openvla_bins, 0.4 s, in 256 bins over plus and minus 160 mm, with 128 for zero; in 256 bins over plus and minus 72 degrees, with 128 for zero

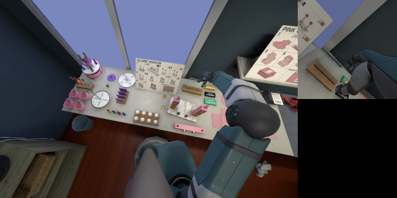R 426 -132 785, 11 43 90, 26 -88 39, 56, tips 15 11 125, 24 82 125, 6 83 125. Base. Head 80 67. Camera 913, 0 -39 -92

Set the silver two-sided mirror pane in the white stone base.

143 94 163 129 128 128 150 128 128 128 128 128 128 128 128 128 128 128 128 128 128
